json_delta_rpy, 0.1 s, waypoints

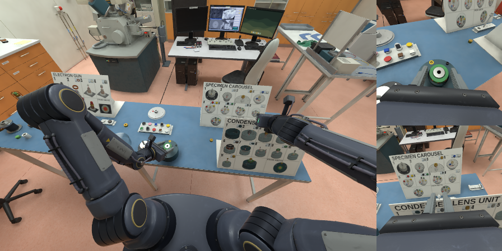R 489 -281 299, 82 -2 -57, -2 -100 0, 18. L 413 167 85, 70 -40 -59, -50 -86 0, 58. Base. Camera 48 8 729, 63 7 -77, 11 -99 0

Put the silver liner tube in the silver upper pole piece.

{"right": {"position": {"x": -35.4, "y": -23.7, "z": -27.8}, "rotation": {"roll": 0.0, "pitch": 0.1, "yaw": 1.2}}, "left": {"position": {"x": 1.1, "y": -0.9, "z": 21.3}, "rotation": {"roll": -0.2, "pitch": 0.1, "yaw": 0.6}, "grip": 0.36}, "base": {"forward": 0.0, "left": 0.2, "turn_left": 0.0}}
